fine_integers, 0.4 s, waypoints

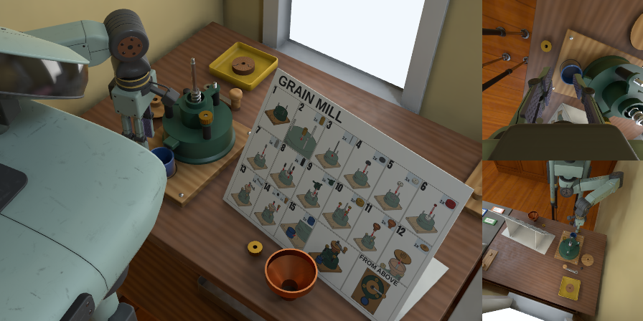R 536 106 129, 0 0 -100, 99 12 0, 38. Base. Camera -173 -460 1004, 61 30 -73, 44 -90 -1
53594,10640,12924,20807,23527,66,3833,0,0,0

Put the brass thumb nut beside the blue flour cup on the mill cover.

49871,13774,10505,9173,30075,6,3833,19,16,0
